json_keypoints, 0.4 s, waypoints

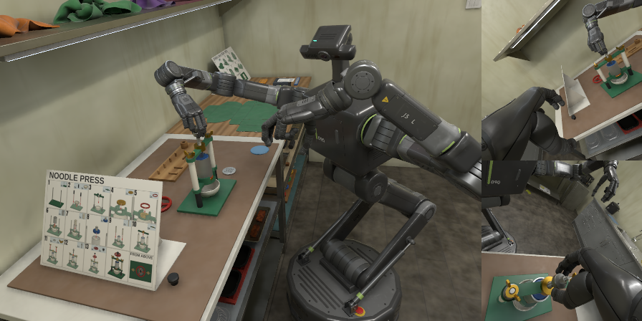R 514 -208 282, 0 1 -100, -19 98 1, 26, tips 15 25 125, 24 66 125, 6 66 125, -10 40 66, -21 39 60. L 441 236 384, 22 -20 -96, -71 64 -30, 66, tips 15 -6 124, 24 -87 125, 7 -88 125, -10 -41 66, -21 -39 60. Base. Camera 830 823 736, -36 -80 -48, -88 46 -10
{"right": {"points": [513.9, -208.9, 402.2, 518.1, -230.6, 282.1, 509.4, -185.6, 282.4], "thumb": [15.2, 25.3, 124.6], "index": [23.8, 66.3, 125.4], "middle": [6.1, 65.8, 125.0], "ring": [-10.3, 40.4, 66.0], "little": [-21.4, 38.7, 59.5]}, "left": {"points": [414.5, 259.7, 498.5, 410.2, 263.4, 371.1, 471.5, 208.2, 396.6], "thumb": [15.1, -5.9, 124.4], "index": [24.0, -86.8, 125.1], "middle": [6.5, -87.7, 125.1], "ring": [-9.8, -40.7, 66.2], "little": [-21.2, -38.7, 59.7]}, "base": [0.0, 0.0, 0.000]}

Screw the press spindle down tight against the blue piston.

{"right": {"points": [513.6, -208.2, 402.7, 514.9, -222.8, 282.7, 512.9, -193.9, 282.7], "thumb": [16.1, 35.8, 122.5], "index": [22.8, 61.0, 124.3], "middle": [6.0, 62.5, 123.7], "ring": [-10.3, 40.4, 63.0], "little": [-20.4, 38.7, 56.5]}, "left": {"points": [413.8, 259.6, 498.8, 409.4, 263.6, 371.3, 471.0, 208.0, 397.1], "thumb": [14.3, -5.5, 124.4], "index": [23.9, -87.0, 125.1], "middle": [6.5, -88.5, 125.0], "little": [-21.0, -38.6, 59.8]}, "base": [-0.2, -0.3, 0.000]}
